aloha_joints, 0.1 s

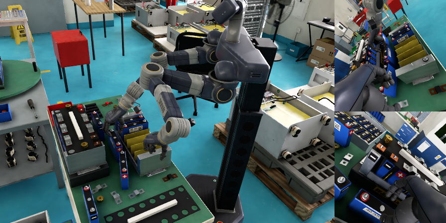R joints -13 79 -90 56 53 -56 51, 558 192 137, 1 1 -100, 88 48 1, 36, tips 15 21 125, 24 72 125, 7 72 126, -10 40 66, -21 39 60. L joints 7 97 97 104 -79 -114 -152, 333 409 218, 0 0 -100, -71 71 0, 40, tips 15 -19 124, 24 -74 126, 6 -74 125, -10 -40 66, -21 -39 59. Torso joints 612. Base. Camera 290 1222 962, 1 -83 -55, -100 -5 6
[0.118, 1.700, 1.697, 1.809, -1.376, -1.998, -2.654, 0.42, 0.015, -0.019, 0.124, 0.024, -0.074, 0.126, 0.006, -0.074, 0.125, -0.010, -0.040, 0.066, -0.021, -0.039, 0.059, -0.225, 1.379, -1.579, 0.971, 0.917, -0.983, 0.885, 0.37, 0.015, 0.021, 0.125, 0.024, 0.072, 0.125, 0.007, 0.072, 0.126, -0.010, 0.040, 0.066, -0.021, 0.039, 0.060, 0.612, 0.000, 0.000, 0.000]

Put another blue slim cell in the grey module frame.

[0.118, 1.700, 1.697, 1.808, -1.376, -1.998, -2.653, 0.42, 0.015, -0.019, 0.124, 0.023, -0.074, 0.125, 0.006, -0.075, 0.126, -0.010, -0.040, 0.066, -0.021, -0.039, 0.059, -0.230, 1.347, -1.586, 0.949, 0.895, -0.953, 0.887, 0.44, 0.015, 0.018, 0.125, 0.024, 0.075, 0.126, 0.007, 0.075, 0.126, -0.010, 0.040, 0.066, -0.021, 0.039, 0.060, 0.612, 0.000, 0.000, 0.000]
